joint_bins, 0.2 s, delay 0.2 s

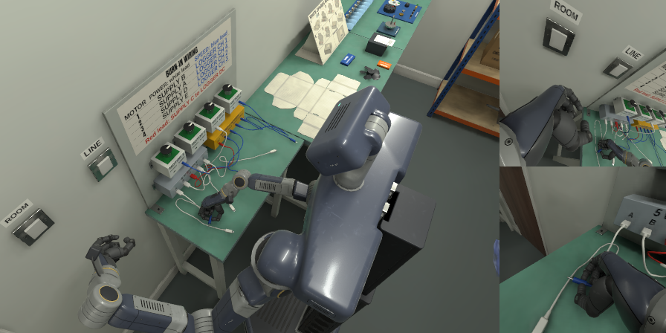R joints 0 7 -16 76 37 -50 -11, 453 13 -5, -17 45 -88, 93 37 0, 0, tips 18 34 105, 19 56 107, 6 43 74, -10 40 65, -21 39 59. L joints 57 46 -20 92 74 -100 41, 496 315 371, 8 -87 -48, -94 -23 26, 11, tips 17 -28 106, 17 -66 108, 7 -43 74, -10 -40 66, -21 -39 60. Torso joints 666. Base. Camera 30 464 1216, 28 -51 -81, -86 -51 2

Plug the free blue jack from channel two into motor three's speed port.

128 128 128 132 126 125 131 1 128 128 128 128 128 128 128 128 126 128 128 127 128 129 126 128 128 128 128 128 128 128 29 128 128 128 128 128 128 128 128 128 128 128 128 128 128 128 128 128 128 128
